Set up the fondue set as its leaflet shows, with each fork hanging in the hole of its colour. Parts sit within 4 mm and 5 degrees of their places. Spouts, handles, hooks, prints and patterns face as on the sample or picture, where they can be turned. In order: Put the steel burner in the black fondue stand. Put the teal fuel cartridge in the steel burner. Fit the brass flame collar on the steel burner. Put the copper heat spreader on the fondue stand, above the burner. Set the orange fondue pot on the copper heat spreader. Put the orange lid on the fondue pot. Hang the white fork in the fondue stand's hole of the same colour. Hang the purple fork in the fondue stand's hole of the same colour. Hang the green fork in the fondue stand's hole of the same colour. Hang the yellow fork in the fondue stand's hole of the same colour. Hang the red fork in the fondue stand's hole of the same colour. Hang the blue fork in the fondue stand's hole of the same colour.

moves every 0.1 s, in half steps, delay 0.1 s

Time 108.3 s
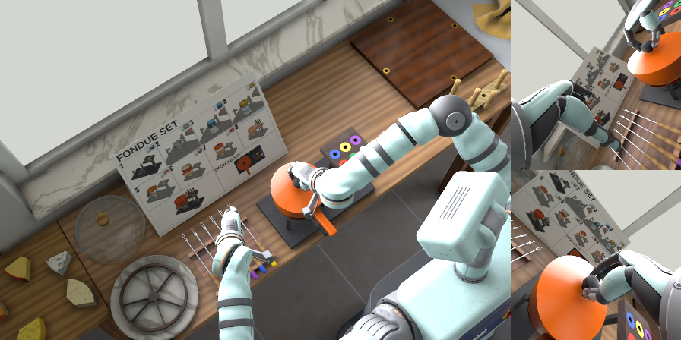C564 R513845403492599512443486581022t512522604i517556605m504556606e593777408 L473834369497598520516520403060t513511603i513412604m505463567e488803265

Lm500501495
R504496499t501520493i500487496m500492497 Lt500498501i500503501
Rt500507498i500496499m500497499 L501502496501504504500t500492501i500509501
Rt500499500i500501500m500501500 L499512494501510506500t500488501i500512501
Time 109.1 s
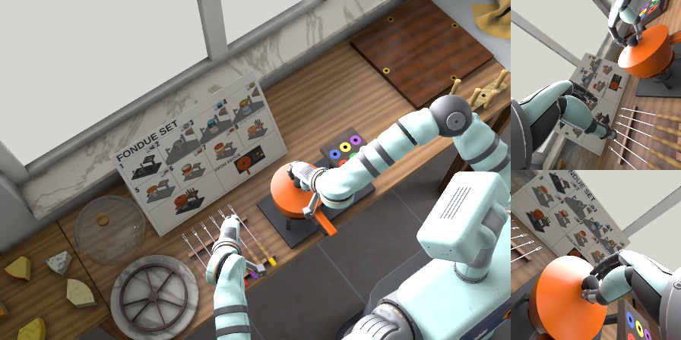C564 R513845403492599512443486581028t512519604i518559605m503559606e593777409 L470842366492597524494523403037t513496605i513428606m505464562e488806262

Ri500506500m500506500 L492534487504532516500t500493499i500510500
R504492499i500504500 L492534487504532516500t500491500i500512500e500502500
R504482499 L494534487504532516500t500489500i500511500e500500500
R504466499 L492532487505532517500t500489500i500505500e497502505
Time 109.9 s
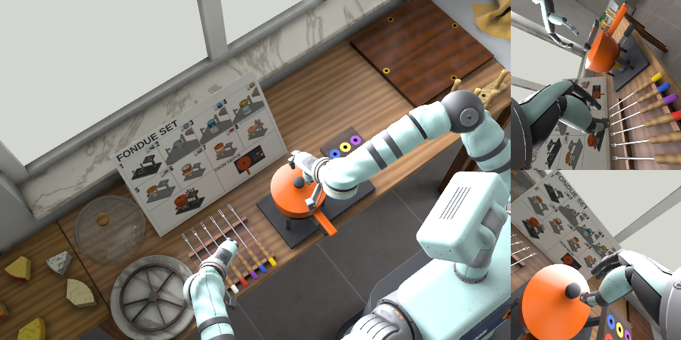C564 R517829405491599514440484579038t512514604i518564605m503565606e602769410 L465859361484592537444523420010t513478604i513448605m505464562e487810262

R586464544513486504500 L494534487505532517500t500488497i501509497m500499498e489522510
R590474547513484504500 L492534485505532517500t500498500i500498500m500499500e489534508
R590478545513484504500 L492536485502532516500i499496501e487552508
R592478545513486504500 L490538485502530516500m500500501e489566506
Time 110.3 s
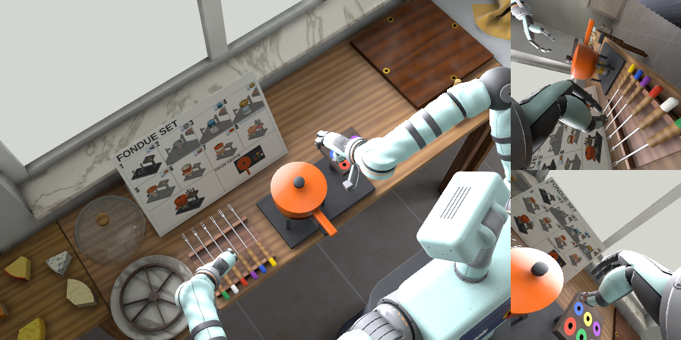C564 R535823416485596522432474569038t512514604i518564605m503565606e623764419 L463868358483588544423517438007t513475604i513448605m505463562e485818264

R592478545512484502500 L492550485504528514500e493584507
R592480545512484502500 L494562487504524512500e497592509
R592478545515486504500 L499552492501514508500e502578510
R592482547512486502500 L502538498e503558508
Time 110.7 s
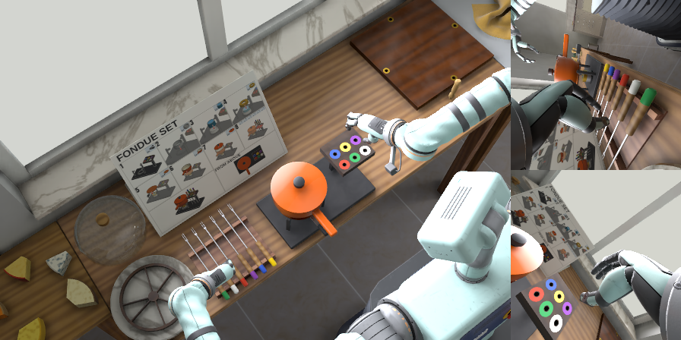C564 R554819426479593530426465557038t512514604i518564605m503565606e649767426 L461880356485586549413512453009t513476604i513446605m505463562e484836265

R590478545512484502500 L502516500e503530506
R583482542512486502500
R563484529509490503500
R539490518504494501500
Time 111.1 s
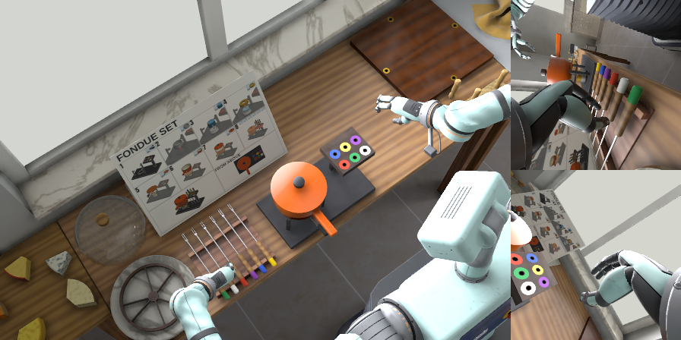C564 R571815435473590535421458546038t512514604i518564605m503565606e674776426 L461882356484586549413511453009t513476604i513446605m505463562e485840265

R518494509
hold
hold
hold
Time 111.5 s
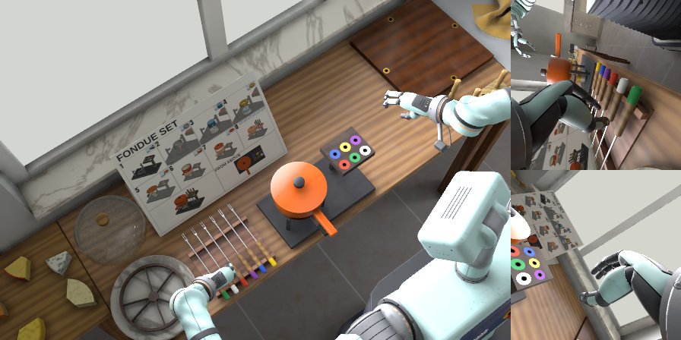C564 R573814437472589535421458544038t512514604i518564605m503565606e677778426 L460883356484586549413511452009t513476604i513446605m505463562e485840265

hold
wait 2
L504494499
hold
hold
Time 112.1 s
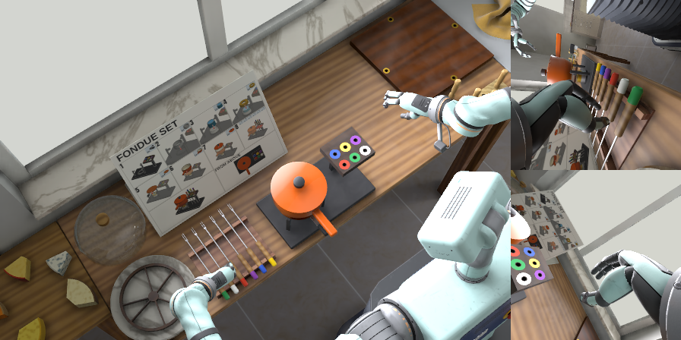C564 R573814437472589535421458545038t512514604i518564605m503565606e677777426 L461882356484586549413511452009t513476604i513446605m505463562e485840265

L502496498
hold
L502504500
L502516500498502500500
L502522500
L502526500
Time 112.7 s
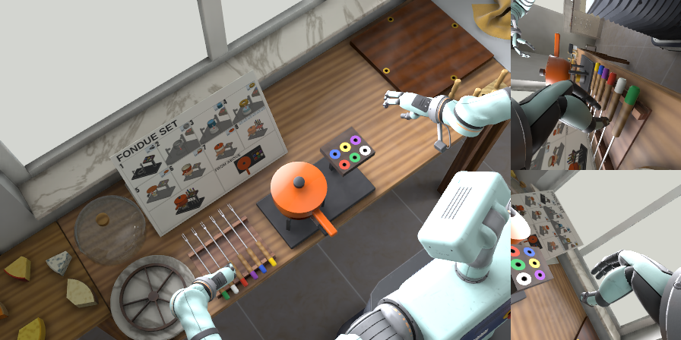C564 R573814437472589535421458545038t512514604i518564605m503565606e677777426 L461885356485586548412511453009t513476604i513446605m505463562e485842266

L502520498
hold
hold
hold
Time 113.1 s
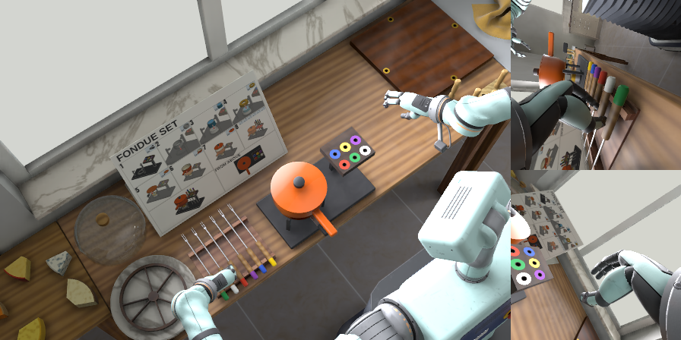C564 R573814437472589535421458545038t512514604i518564605m503565606e677777426 L461888356484586548412510453007t512474604i513446605m505463562e485844266

Lt501499501i500503500
Lt501497501i501505500
Lt501496500i501506500
Lt501495500i500501500
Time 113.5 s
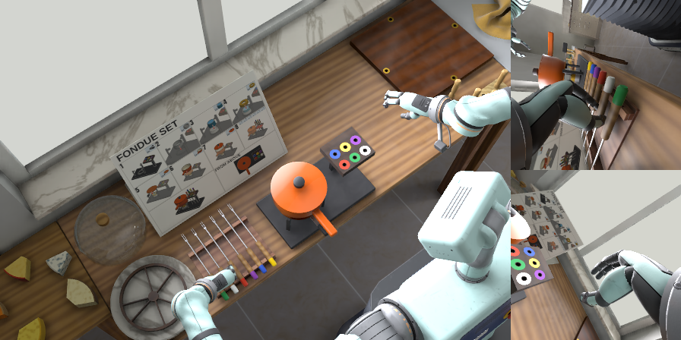C564 R573814437472589535421458545038t512514604i518564605m503565606e677777426 L461889356485586548412510453004t512472605i513448606m505463562e485844266

hold
Lt501496499i501507498
Lt501494498i502511497m500500497
hold
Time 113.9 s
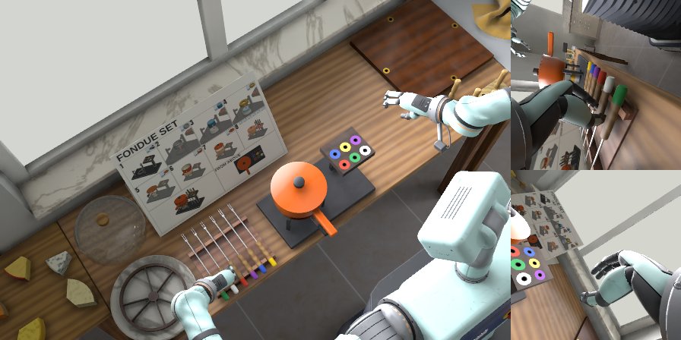C564 R573814437472589535421458545038t512514604i518564605m503565606e677777426 L461889356485586548412511453002t513470605i513448606m505463562e485844266

Lt500494498
Lm500500497
Lt500493498
L502494500m500500497
L502480500498498498500
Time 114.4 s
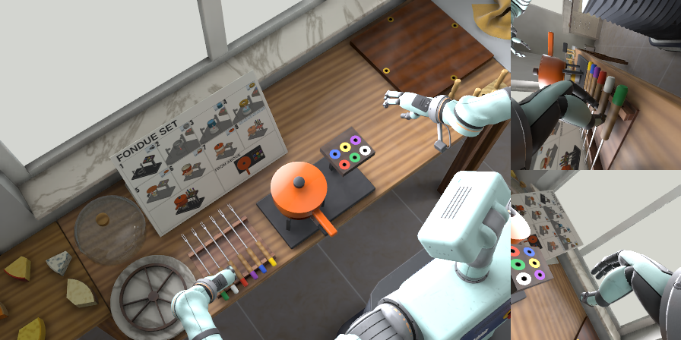C564 R573814437472589535421458545038t512514604i518564605m503565606e677777426 L461889356485586548412511453002t513471605i514449606m505463557e485844266

L502460500495498495500m500500498
L507434503495496491500
L512412510492490487500e489464508
L521402517491486483500e490474512
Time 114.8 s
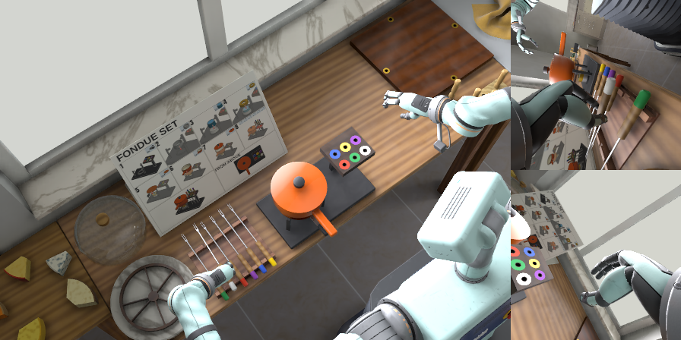C564 R573814437472589535421458545038t512514604i518564605m503565606e677778426 L462876357489589543416514448002t512471605i514449606m505463555e483836266

L528400524491484483500e490474514
L532398525493482483500e490468514
L534398525493482483500e490470516
L534398527493482483500e489468522
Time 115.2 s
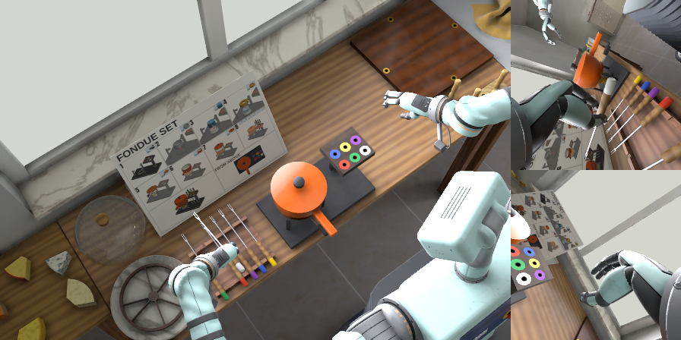C564 R573814437473589535421458545038t512514604i518564605m503565606e677778426 L468854362495593536426521437002t512471605i514449606m505463555e481829269

L532398527493482483500e488466526
L534400527491482483500e487464532
L534402527491482481500e487466536
L539402530493482481500e488468538
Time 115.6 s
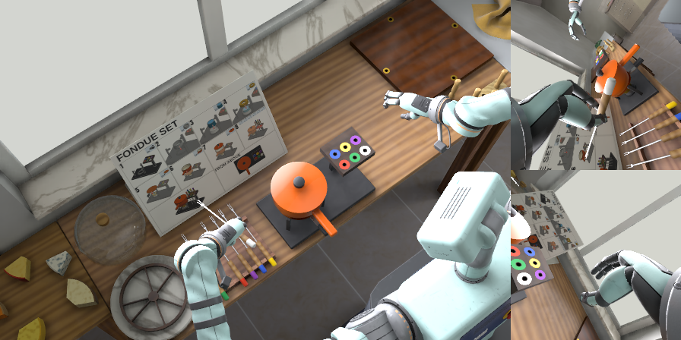C564 R573814437473589535421458545038t512514604i518564605m503565606e677778426 L475832369503595530438525425002t512471605i514449606m505463555e479820275

L546406534491482479500t502493498i500508498m500500499e485468547
L552414539488484477500
L560418546488484475500
L566428549488486472500
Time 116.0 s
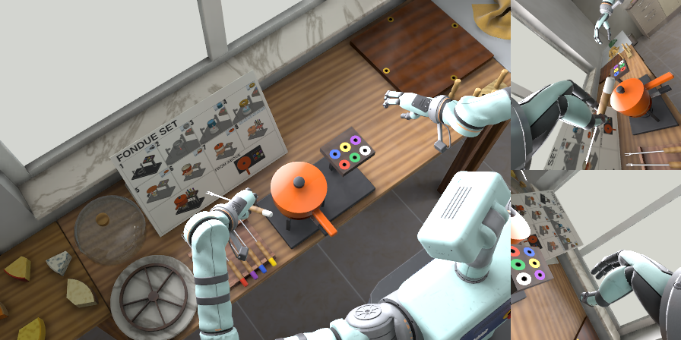C564 R573814437473589535421458545038t512514604i518564605m503565606e677778426 L487813378516596522453527416002t513471605i513450606m505463554e475814287

L571436552487488470500
L575446555487490470500
L581458556485492470500
L583468556485494468500
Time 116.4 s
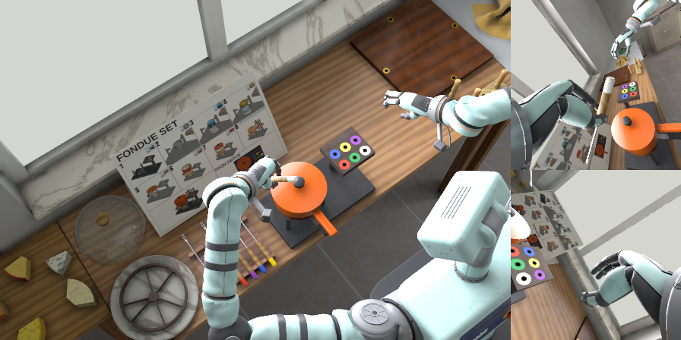C564 R573814437473589535421458545038t512514604i518564605m503565606e677778426 L503802390537592513466526409002t513471605i513450606m505463554e474810305

L584478558485494466500
L586488560485496466500
L586494560487498466500
L586502558487500466500
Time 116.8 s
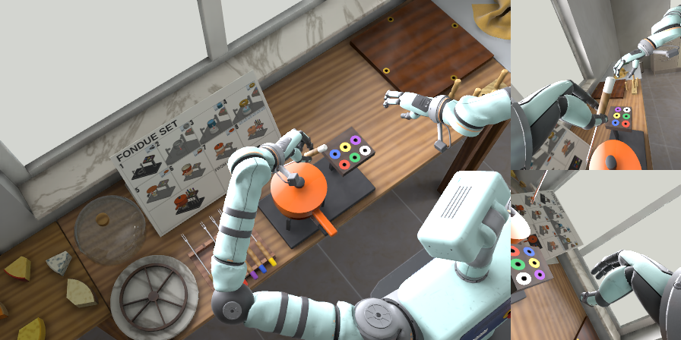C564 R573814437472589535421458545038t512514604i518564605m503565606e677778426 L522799403558581503475522406002t513471605i513450606m505463554e475810321

L588508557487500466500
L588508557487500466500
L586510558487500466500
L584510558487500468500
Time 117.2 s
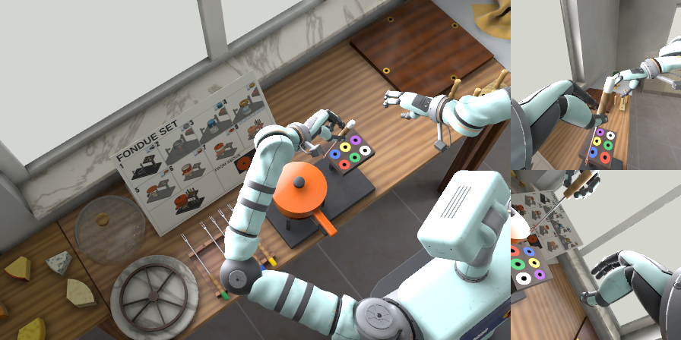C564 R573814437472589535421458545038t512514604i518564605m503565606e677778426 L542801417577564494479516404002t513471605i513450606m505463554e480814337

L579510553487498470500
L561506539490498477500
L538504523496500484500
L518500509
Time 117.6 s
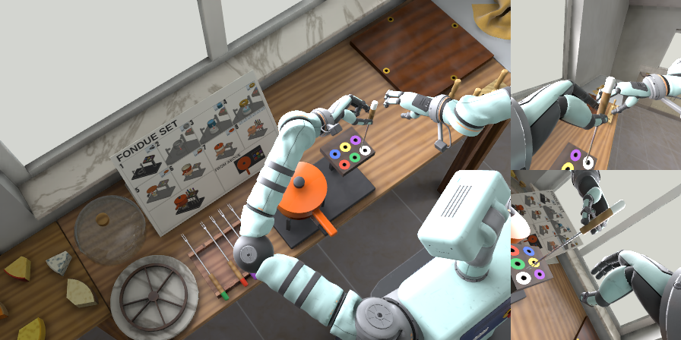C564 R573814437472589535421458545038t512514604i518564605m503565606e677778426 L556803426586549489481512402002t513471605i513450606m505463554e486818348

L504498499501498496500t500492498
hold
hold
hold
